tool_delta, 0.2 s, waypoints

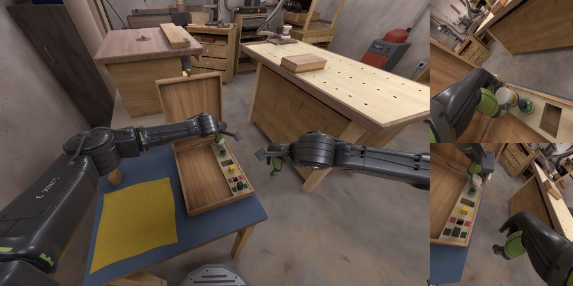R 191 446 323, 1 100 -1, -2 1 100, 20, tips 15 22 124, 15 72 126, 6 43 74, -10 40 66, -22 40 59. L 20 499 512, -2 99 15, -36 14 -92, 25, tips 14 -18 124, 14 -71 125, 6 -45 62, -10 -43 55, -22 -42 51. Base. Camera 580, 0 71 70, 100 0 0

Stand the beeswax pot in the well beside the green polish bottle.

R500500500500500500499t500500500i500500500m500500500r500500500l500500500 L501503500499500500485t501487498i502512497m500501501r500500500l500500500 B500500500
